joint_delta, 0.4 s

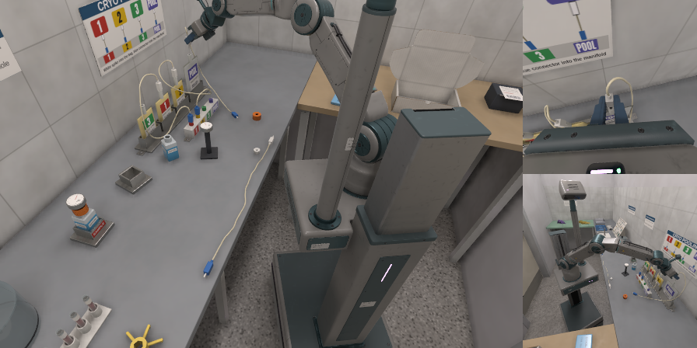R joints -27 47 21 58 2 29 -23, 672 534 250, 42 64 -65, 84 -55 0, 13. Torso joints 516. Base. Camera -594 397 711, 72 -9 -69, -10 -99 3

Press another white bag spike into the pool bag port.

R501501501506500492499487 B500500500
